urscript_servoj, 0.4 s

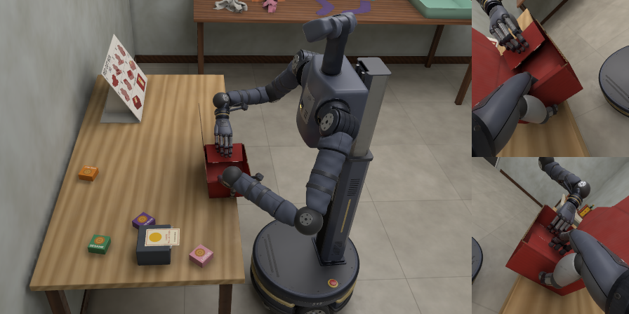R joints 14 38 -25 111 88 -73 -59, 401 -109 841, 1 31 -95, 0 95 31, 60, tips 15 18 125, 21 92 125, 4 94 125, -12 87 122, -27 72 109. L joints 27 42 -45 109 77 -70 -48, 407 115 796, 0 -3 -100, 1 100 -3, 6, tips 16 -40 123, 21 -60 124, 4 -62 124, -13 -63 121, -28 -60 109. Torso joints 682. Base. Camera 607 1453 2069, -12 -77 -62, -99 12 4
servoj([0.2509, 0.6718, -0.4331, 1.9361, 1.5372, -1.2670, -1.0235]) # right
rq_move(96) # right
set_thumb([0.015, 0.018, 0.125]) # right
set_index([0.021, 0.092, 0.125]) # right
set_middle([0.004, 0.094, 0.125]) # right
set_ring([-0.012, 0.087, 0.122]) # right
set_little([-0.027, 0.072, 0.109]) # right
servoj([0.4743, 0.7388, -0.7871, 1.9019, 1.3388, -1.2142, -0.8450]) # left
rq_move(239) # left
set_thumb([0.016, -0.040, 0.123]) # left
set_index([0.021, -0.060, 0.124]) # left
set_middle([0.004, -0.062, 0.124]) # left
set_ring([-0.013, -0.063, 0.121]) # left
set_little([-0.028, -0.060, 0.109]) # left
set_torso([0.682])
set_base([0.000, 0.000, 0.0000])

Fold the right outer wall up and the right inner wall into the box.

servoj([0.2708, 0.6684, -0.4765, 1.9258, 1.4644, -1.2744, -0.9884]) # right
rq_move(115) # right
set_thumb([0.015, 0.022, 0.124]) # right
set_index([0.020, 0.087, 0.126]) # right
set_middle([0.004, 0.092, 0.125]) # right
set_ring([-0.012, 0.085, 0.122]) # right
set_little([-0.027, 0.088, 0.109]) # right
servoj([0.4705, 0.7362, -0.7937, 1.8897, 1.3304, -1.2126, -0.8522]) # left
rq_move(255) # left
set_thumb([0.016, -0.046, 0.121]) # left
set_index([0.021, -0.056, 0.123]) # left
set_ring([-0.012, -0.062, 0.120]) # left
set_little([-0.028, -0.059, 0.109]) # left
set_base([0.000, 0.000, -0.0002])
